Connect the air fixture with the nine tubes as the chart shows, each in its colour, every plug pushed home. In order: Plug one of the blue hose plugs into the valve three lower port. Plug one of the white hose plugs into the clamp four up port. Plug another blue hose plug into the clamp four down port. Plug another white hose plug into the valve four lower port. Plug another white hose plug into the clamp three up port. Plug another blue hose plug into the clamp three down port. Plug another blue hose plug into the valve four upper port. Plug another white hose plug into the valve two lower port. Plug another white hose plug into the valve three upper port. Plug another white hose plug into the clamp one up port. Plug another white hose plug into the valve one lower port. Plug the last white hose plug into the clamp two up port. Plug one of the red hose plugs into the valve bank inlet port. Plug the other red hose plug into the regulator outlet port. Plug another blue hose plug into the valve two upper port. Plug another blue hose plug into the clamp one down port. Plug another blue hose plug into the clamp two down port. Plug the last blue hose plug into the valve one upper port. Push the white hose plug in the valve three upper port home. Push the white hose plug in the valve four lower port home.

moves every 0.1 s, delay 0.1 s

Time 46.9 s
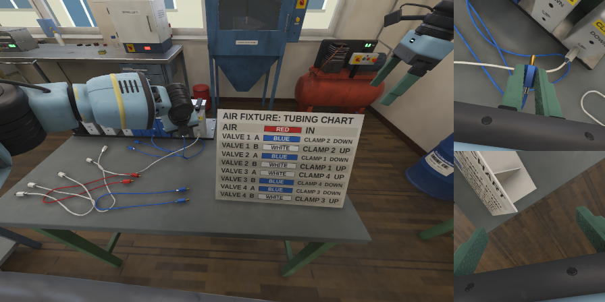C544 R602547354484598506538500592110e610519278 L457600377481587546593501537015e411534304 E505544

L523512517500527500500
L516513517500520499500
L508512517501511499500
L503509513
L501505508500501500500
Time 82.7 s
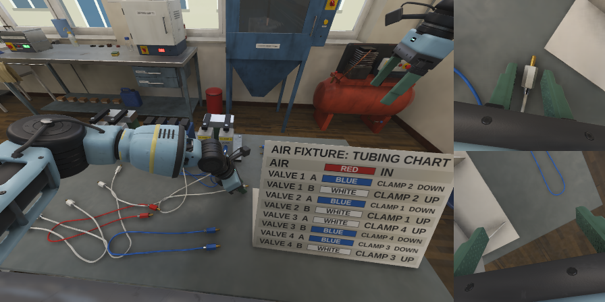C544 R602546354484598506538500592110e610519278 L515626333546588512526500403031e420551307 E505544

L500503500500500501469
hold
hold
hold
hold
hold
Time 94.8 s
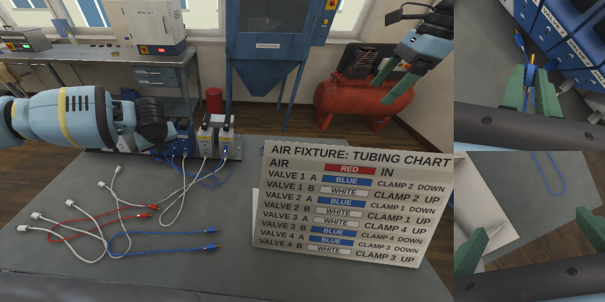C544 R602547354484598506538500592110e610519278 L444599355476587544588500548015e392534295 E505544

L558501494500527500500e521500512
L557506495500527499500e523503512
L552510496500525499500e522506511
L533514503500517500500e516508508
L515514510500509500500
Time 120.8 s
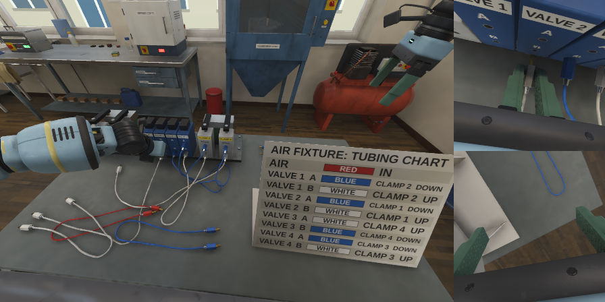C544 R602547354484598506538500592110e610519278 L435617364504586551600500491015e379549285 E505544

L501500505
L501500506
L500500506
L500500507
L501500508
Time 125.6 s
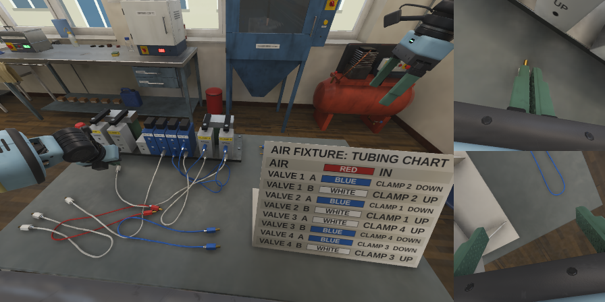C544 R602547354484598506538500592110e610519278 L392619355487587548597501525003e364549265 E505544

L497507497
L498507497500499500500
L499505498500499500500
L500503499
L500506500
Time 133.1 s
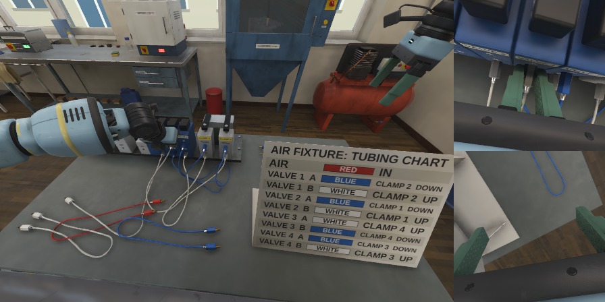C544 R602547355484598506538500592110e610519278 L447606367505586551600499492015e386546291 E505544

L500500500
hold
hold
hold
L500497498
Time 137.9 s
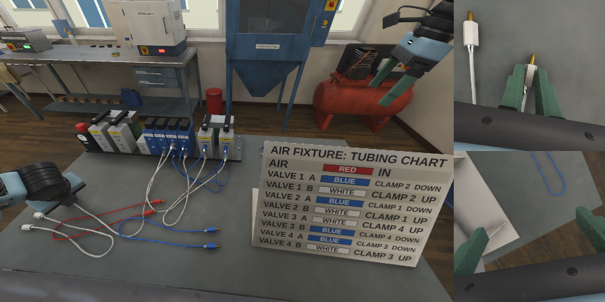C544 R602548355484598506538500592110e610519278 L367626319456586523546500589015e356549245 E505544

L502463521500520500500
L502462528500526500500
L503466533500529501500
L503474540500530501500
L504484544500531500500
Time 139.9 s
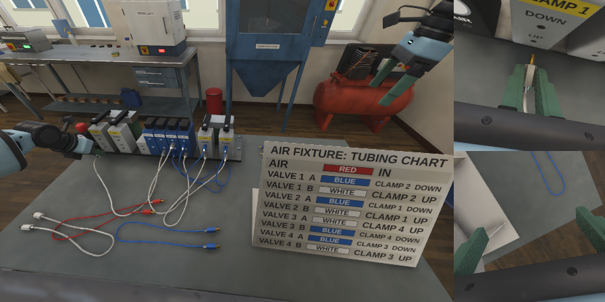C544 R602548355484598506538500592110e610519278 L371618367504586550600501491015e364551265 E505544

L499500499
hold
hold
hold
hold
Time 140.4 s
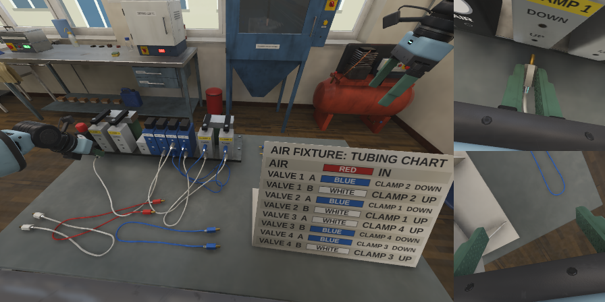C544 R602548355484598506538500592110e610519278 L371618366504586550600501491015e364551265 E505544

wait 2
L500500501
L500500503
L500500505
L500500505501501500500
L499500505
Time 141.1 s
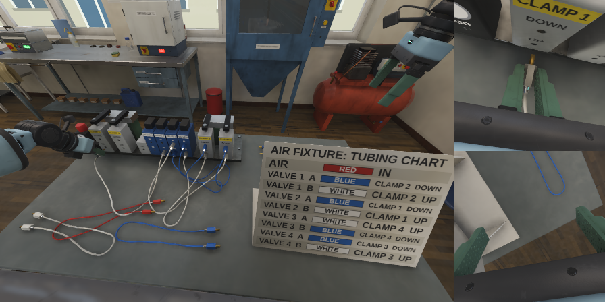C544 R602548355484598506538500592110e610519278 L371618368504586550600500491015e364551266 E505544

L500500506
L501500506
L500500505501500500500
L500500505
L500500505
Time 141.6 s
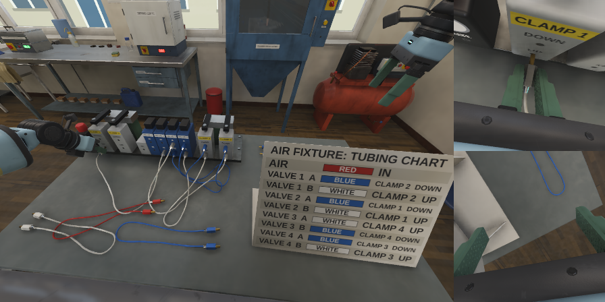C544 R602548355484598506538500592110e610519278 L371618371505586551600501490015e366552268 E505544

L501500506
L501501507
L501501508
L501501508
L501501508
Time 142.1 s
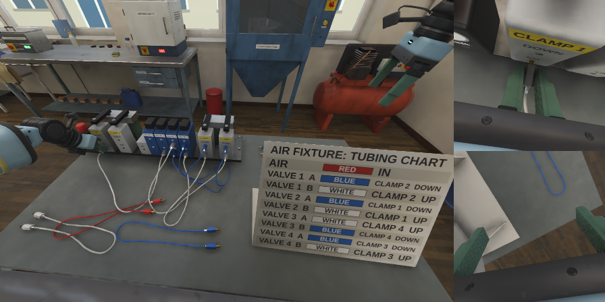C544 R602548355484598506538500592110e610519279 L371618373505586551600500490015e367552270 E505544

L501501510
L501501512
L502501513
L502501512501500500500
L500501502501500500500
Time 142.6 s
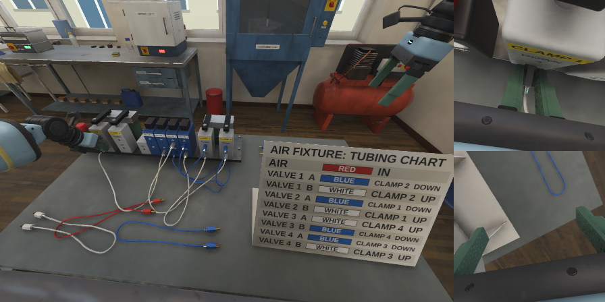C544 R602548355484598506538500592110e610519279 L371618375505586550600500490015e368552273 E505544

hold
hold
hold
hold
hold
L501501500
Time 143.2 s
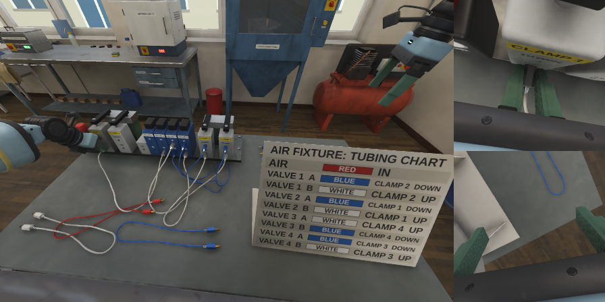C544 R602548355484598506538500592110e610519279 L371618374504586550600501490015e368552272 E505544

L500501498501500500500
hold
L500501498
hold
hold
L500501499500500500512
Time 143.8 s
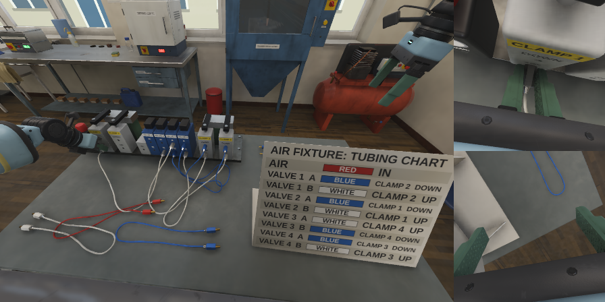C544 R602548355484598506538500592110e610519278 L371618374504586552600501491015e367552271 E505544

hold
hold
L500499500
L500494497
L500487492
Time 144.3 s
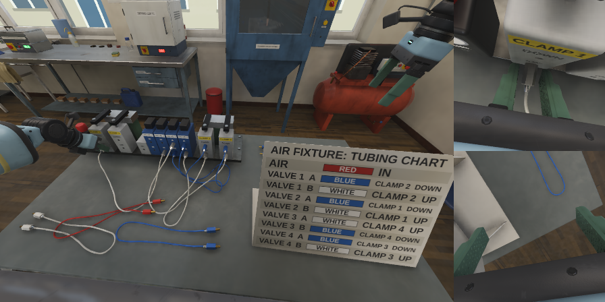C544 R602548355484598506538500592110e610519278 L371618373504586552600501491027e367552270 E505544

L498476486
L497470480499499499480
L493475473499492499500
L489485465500483500500
L486493460500476500500
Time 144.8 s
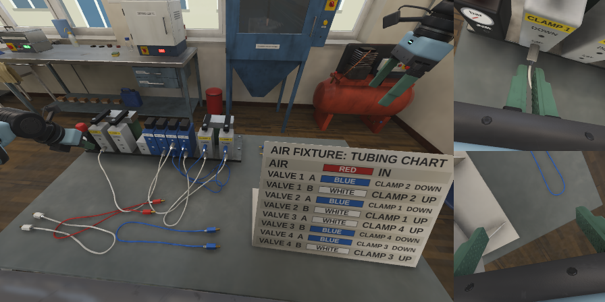C544 R602548355484598506538500592110e610519278 L369606362500586551600500499003e362548260 E505544

L484498457499473499500
L483501455499471499500
L483501454499470500500
L483501454499470500500
L483501454499471499500
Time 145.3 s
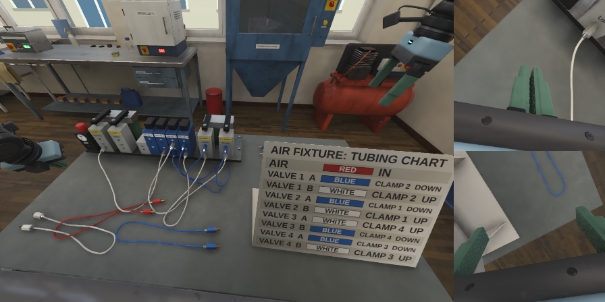C544 R602548355484598506538500592110e610519278 L360604338474586544586500550003e355546242 E505544

L484504455499471499500
L485508456499470499500
L487515459499470499500e499502487
L489522464500472500500
L492528473500477500500
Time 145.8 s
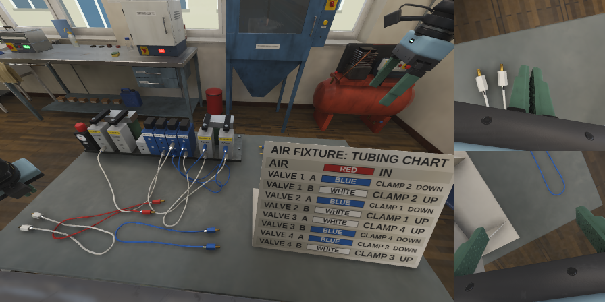C544 R602547354484598506538500592110e610519278 L353607316457587526551500586003e354544230 E505544

L494529483500483500500
L497524491499490499500
L500514498
L501506500
L500502500
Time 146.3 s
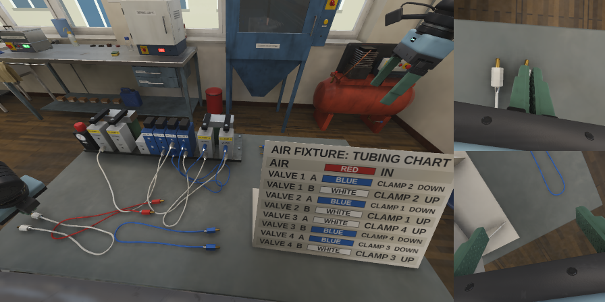C544 R602547354484598506538500592110e610519278 L350619306452587513526500597003e354545231 E505544

hold
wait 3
L501500500
hold
hold
hold
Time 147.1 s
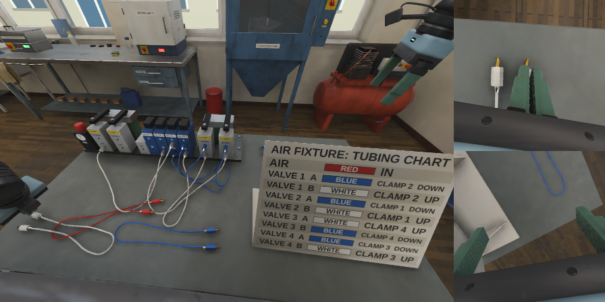C544 R602547354484598506538500592110e610519278 L350620307452587513526500596003e354545231 E505544

L502504499500499501524
L503507499
L502505499
L500503500
L500506500
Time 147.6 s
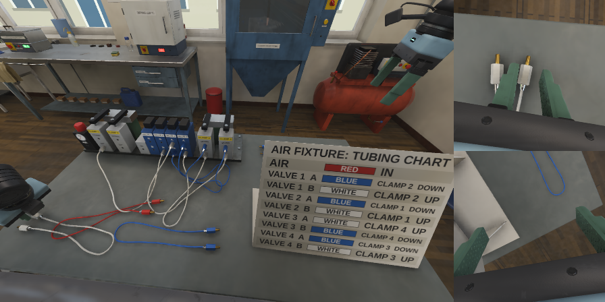C544 R602547354484598506538500592110e610519278 L351621306451587512526500597027e354545232 E505544

L500510500
L500511499
L500509500
L500504500501500500500
L499501500
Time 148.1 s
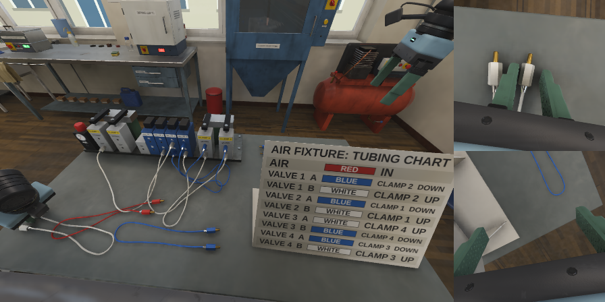C544 R602547354484598506538500592110e610519278 L351626306451586513526500597027e354546234 E505544

hold
L499501500500500500473
hold
hold
hold
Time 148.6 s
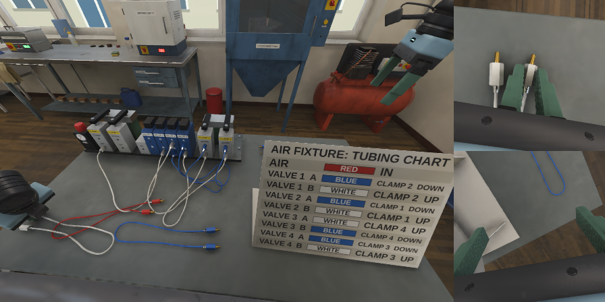C544 R602547354484598506538500592110e610519278 L351626306451586513526500597015e354546233 E505544

hold
L500501501500500500500
hold
hold
L500494501
L502485502500501500500
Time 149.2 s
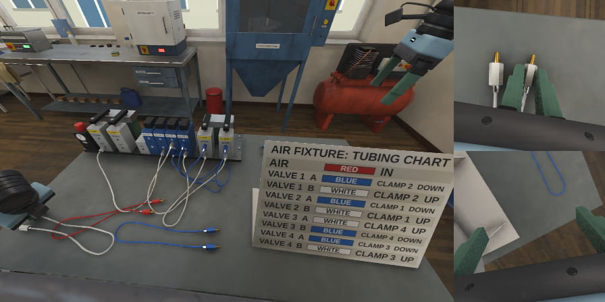C544 R602547354484598506538500592110e610519278 L351626306451586513525500597015e354546234 E505544

L509471507500507500500
L519461513500515500500
L527461519500520500500
L532467523500522500500
L538477528500522501500
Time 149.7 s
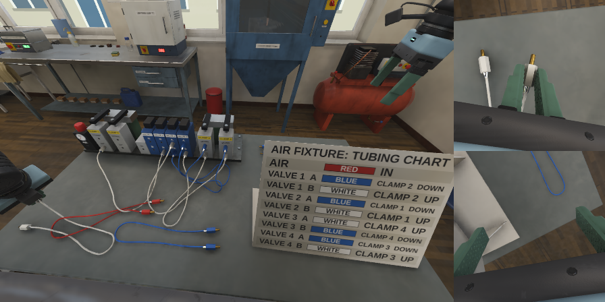C544 R602547354484598506538500592110e610519278 L360608313456586524548500588015e354544231 E505544

L543486531500522501500
L546493532499523500500
L548498533499523500500
L549500534500523500500
L549500533500523500500e511504536
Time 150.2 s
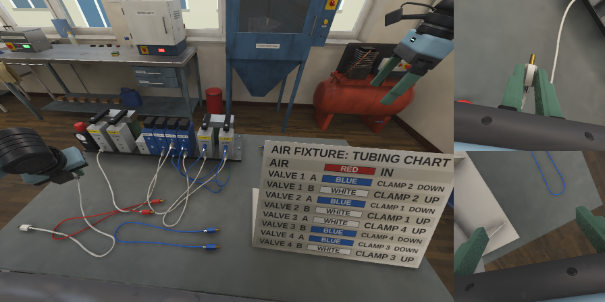C544 R602547354484598506538500592110e610519278 L385603330469586540580501559015e356547245 E505544

L550500533500523499500
L549500533501523499500
L548505531500523500500
L546510529500523500500
L541520526500522500500
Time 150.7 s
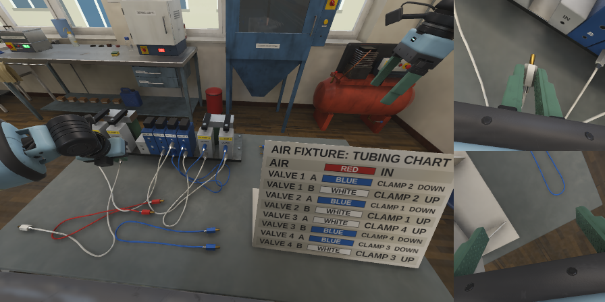C544 R602546354484598506538500592110e610519278 L412604348490587549598501519015e364550264 E505544

L533528522501520500500
L522526520501515500500
L512520518500508500500
L505511513500503499500
L501505508e504499505
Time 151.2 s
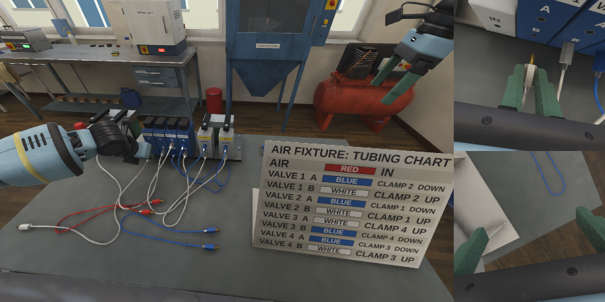C544 R602546354484598506538500592110e610519278 L425616359503587550600501492015e372555276 E505544

L500501504
hold
hold
hold
hold
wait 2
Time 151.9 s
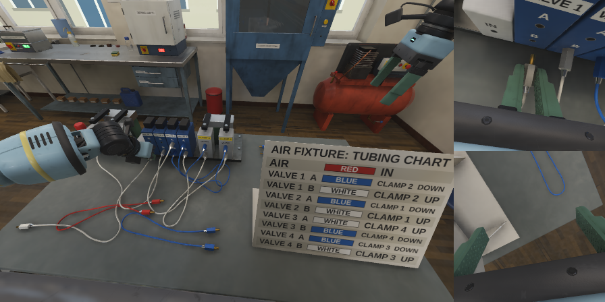C544 R602547354484598506538500592110e610519278 L425617361504587550600500491015e373555277 E505544

L499500502
L498499504501500500500
L498499505
L498499505501500500500
L499499506
L500499506
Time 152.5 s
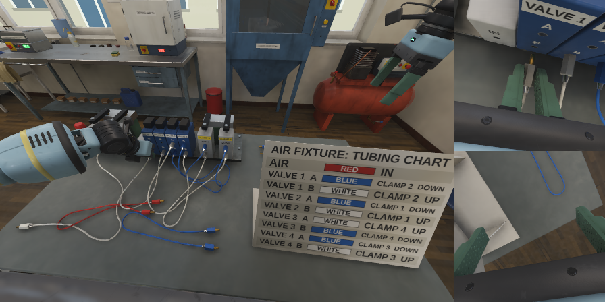C544 R602547354484598506538500592110e610519278 L424617363504586551600500491015e373556277 E505544

L500500506
L501500506501501500500
L501500505
L500500506
L500501507
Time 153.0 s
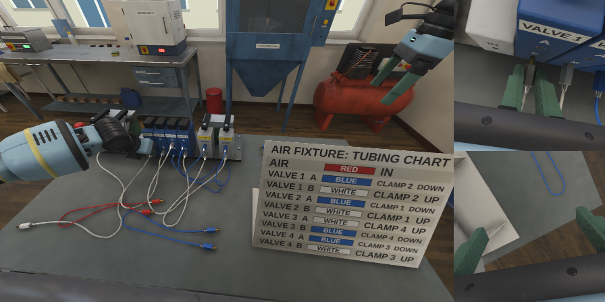C544 R602546354484598506538500592110e610519278 L424617366505586552600500491015e374556279 E505544

L500501508
L500501508
L501501510
L501501511
L501501513
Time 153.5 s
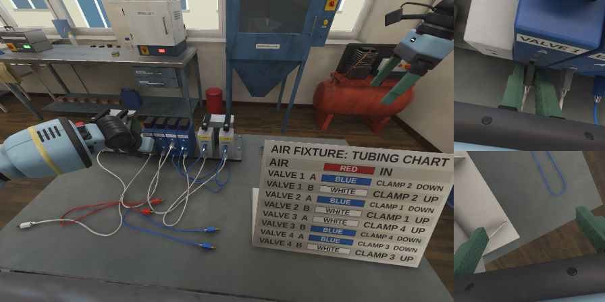C544 R602546354484598506538500592110e610519279 L424617368505586551600500491015e376556281 E505544

L501501512
L501501514
L501501516
L500502503501500500500
hold
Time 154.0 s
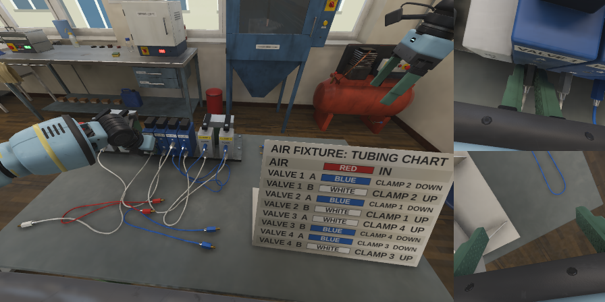C544 R602546354484598507538500592110e610519279 L425617370504587549600500491015e377556283 E505544

hold
hold
hold
hold
L500501501502500500500
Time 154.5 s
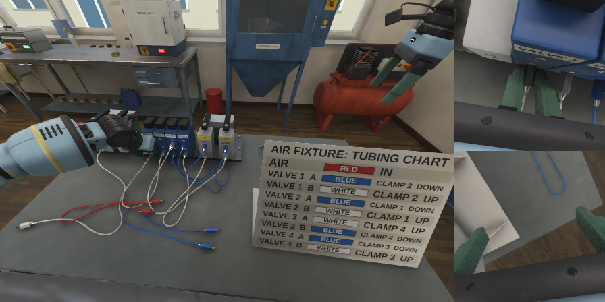C544 R602546354484598506538500592110e610519278 L424617369504587550600501491015e376556282 E505544

L500501499
hold
hold
hold
hold
L500501499500500500512
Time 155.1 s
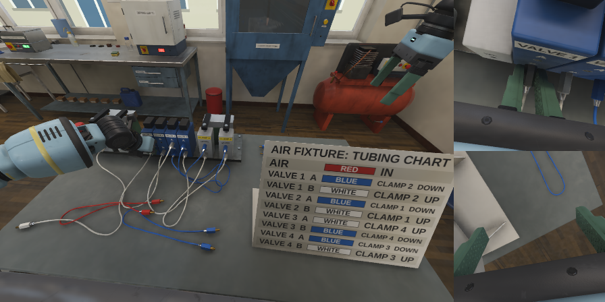C544 R602547354484598506538500592110e610519278 L424617368504586551600501491015e376556280 E505544

hold
L500500500
hold
hold
hold
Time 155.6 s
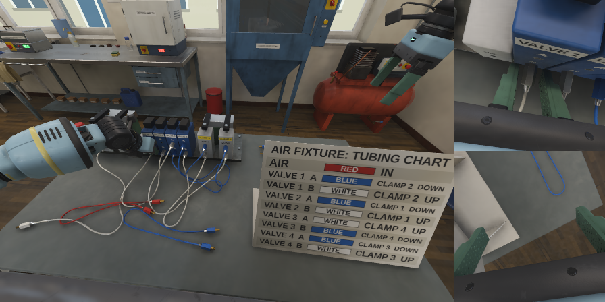C544 R602547354484598506538500592110e610519278 L424617368504586551600501491027e376557280 E505544

L500499500
L500493497
L499486492
L498477485
L496470480500498500504
L485475476500491500500
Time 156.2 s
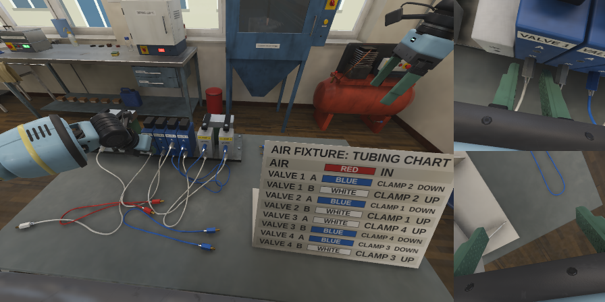C544 R602547354484598506538500592110e610519278 L424611364504586552600501491027e373554278 E505544

L473486472500482499500
L463494469499476499500
L457499467499472500500
L455500467500470500500
L455501466500470499500
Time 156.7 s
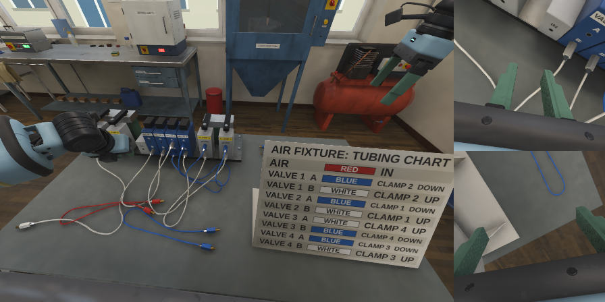C544 R602547354484598506538500592110e610519278 L411603351490586550598500520031e364551265 E505544

L455501465499470499500
L455501465499470500500
L456501465499470500500
L456501464499470500500
L457501464499470499500
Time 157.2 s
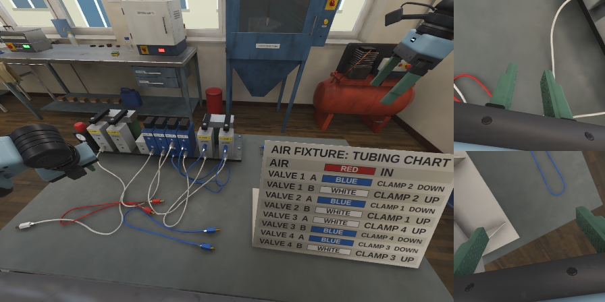C544 R602547354484598506538500592110e610519278 L384603329462586534567500574031e358548250 E505544

L458501464499470499500
L458502464499470500500
L460506465500470500500
L464514468500471500500
L469521471499472500500
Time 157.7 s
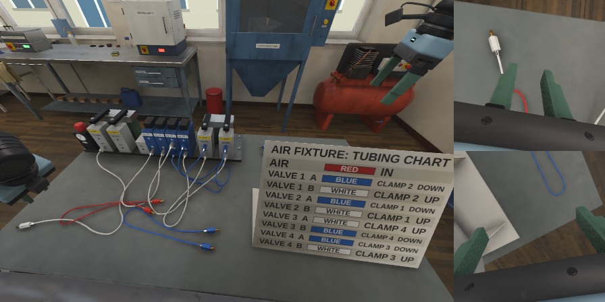C544 R602547354484598506538500592110e610519278 L361605310451587508516500599031e355545237 E505544

L477528478499476500500
L485531486500482500500
L493525494500491500500
L498515498
hold
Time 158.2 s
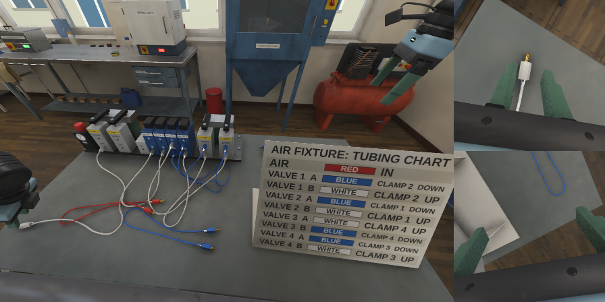C544 R602547354484598506538500592110e610519278 L350618299451587488477500597031e355546236 E505544

L501502500
L501500501
hold
L500500500
L499504499500498500500
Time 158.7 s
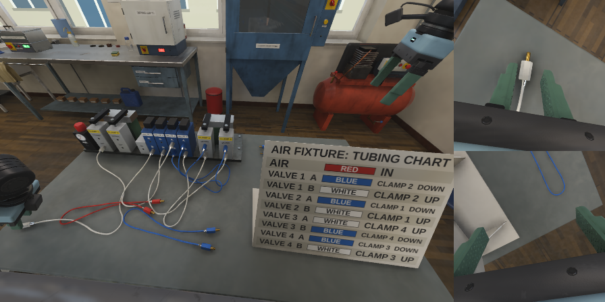C544 R602547354484598506538500592110e610519278 L350620299451587489478500597031e355546237 E505544

L497508497500496500500
L498510498
L499510499
L500509500501500500500
L500507500
